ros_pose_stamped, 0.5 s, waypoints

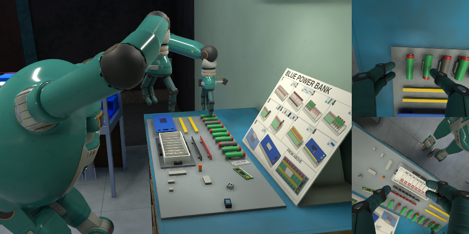R 390 -83 196, 0 -1 -100, -74 67 -1, 71, tips 0 -50 146, 12 38 140, -12 38 140. L 545 317 53, 0 -1 -100, 19 -98 1, 72, tips 0 50 146, 12 -39 147, -12 -39 147. Base. Camera 512 -1047 481, -7 94 -32, 100 7 -2
right_pose: {position: {x: 0.3904, y: -0.0829, z: 0.1965}, orientation: {x: 0.404, y: -0.915, z: 0.005, w: 0.000}}
right_gripper: {position: 0.0709}
right_thumb: {thumb_x: 0.0000, thumb_y: -0.0499, thumb_z: 0.1457}
right_index: {index_x: 0.0115, index_y: 0.0382, index_z: 0.1402}
right_middle: {middle_x: -0.0115, middle_y: 0.0382, middle_z: 0.1402}
left_pose: {position: {x: 0.5453, y: 0.3173, z: 0.0535}, orientation: {x: 0.995, y: 0.096, z: -0.003, w: 0.005}}
left_gripper: {position: 0.0718}
left_thumb: {thumb_x: 0.0000, thumb_y: 0.0496, thumb_z: 0.1458}
left_index: {index_x: 0.0115, index_y: -0.0393, index_z: 0.1467}
left_middle: {middle_x: -0.0115, middle_y: -0.0393, middle_z: 0.1467}
base: {forward: 0.0000, left: 0.0000, turn_left: 0.000}

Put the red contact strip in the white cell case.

right_pose: {position: {x: 0.4641, y: -0.0484, z: 0.1274}, orientation: {x: 0.553, y: -0.833, z: 0.006, w: -0.005}}
right_gripper: {position: 0.0325}
right_thumb: {thumb_x: 0.0000, thumb_y: -0.0299, thumb_z: 0.1295}
right_index: {index_x: 0.0115, index_y: 0.0161, index_z: 0.1310}
right_middle: {middle_x: -0.0115, middle_y: 0.0161, middle_z: 0.1310}
left_pose: {position: {x: 0.5472, y: 0.3192, z: 0.0484}, orientation: {x: 0.995, y: 0.103, z: -0.004, w: 0.004}}
left_gripper: {position: 0.0375}
left_thumb: {thumb_x: 0.0000, thumb_y: 0.0297, thumb_z: 0.1458}
left_index: {index_x: 0.0115, index_y: -0.0239, index_z: 0.1468}
left_middle: {middle_x: -0.0115, middle_y: -0.0239, middle_z: 0.1468}
base: {forward: -0.0001, left: 0.0002, turn_left: 0.000}
